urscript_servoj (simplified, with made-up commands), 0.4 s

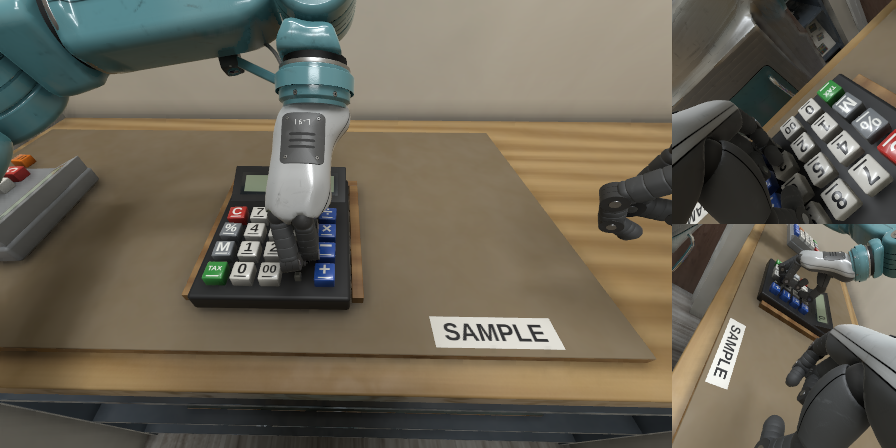R joints 119 66 -60 119 125 -84 -18, 435 -210 964, 1 0 -100, 17 99 0, 21, tips 17 22 106, 17 72 107, 6 44 74. L joints 129 25 -88 98 140 -100 -92, 432 86 906, 8 1 -100, 99 15 8, 12, tips 17 -27 106, 18 -65 105, 7 -43 74. Torso joints 85. Base. Head 11 47. Camera 256 15 1131, 67 13 -73, 19 -98 0
right: servoj([2.0787, 1.1571, -1.0527, 2.0836, 2.1774, -1.4740, -0.3086])
right: rq_move(200)
right: set_thumb([0.017, 0.022, 0.106])
right: set_index([0.017, 0.072, 0.107])
right: set_middle([0.006, 0.044, 0.074])
left: servoj([2.2513, 0.4343, -1.5343, 1.7071, 2.4419, -1.7425, -1.6075])
left: rq_move(223)
left: set_thumb([0.017, -0.027, 0.106])
left: set_index([0.018, -0.065, 0.105])
left: set_middle([0.007, -0.043, 0.074])
set_torso([0.085])
set_base([0.000, 0.000, 0.0000])
set_head([0.1943, 0.8176])

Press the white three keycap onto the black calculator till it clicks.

right: servoj([2.0793, 1.1565, -1.0526, 2.0845, 2.1772, -1.4738, -0.3072])
right: set_middle([0.006, 0.044, 0.073])
left: servoj([2.2974, 0.4508, -1.5347, 1.6863, 2.4766, -1.7546, -1.5786])
left: rq_move(193)
left: set_thumb([0.017, -0.021, 0.107])
left: set_index([0.016, -0.077, 0.110])
left: set_middle([0.007, -0.044, 0.073])
set_base([0.000, 0.000, -0.0001])
